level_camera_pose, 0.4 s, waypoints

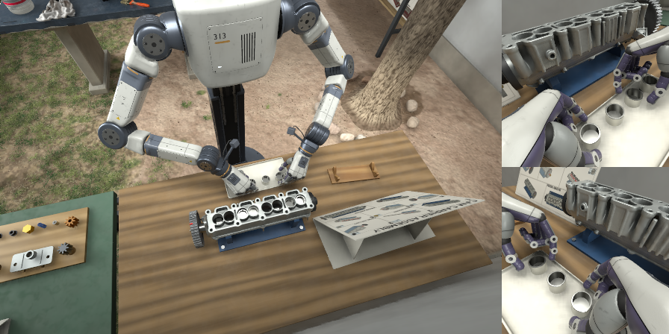R 11 918 443, 39 87 31, 61 0 -79, 30, tips 15 16 124, 15 78 125, 7 44 74, -10 41 66, -21 39 59. L 133 918 477, -50 86 5, 11 0 99, 30, tips 15 -16 124, 15 -77 125, 6 -44 74, -10 -40 66, -21 -39 59. Base. Camera 950, 1 87 49, 100 -1 0
R503730361539587531561500421030t500500500i500500500m500500500r500500500l500500500 L533730369450586505511500599030t500500500i500500500m500500500r500500500l500500500 B500500500

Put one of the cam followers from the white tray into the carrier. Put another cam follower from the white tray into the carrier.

R503730361539587530561500421026t500505500i500495500l499500500 L533730369450587505511500599025t500495500i500504500r500500499
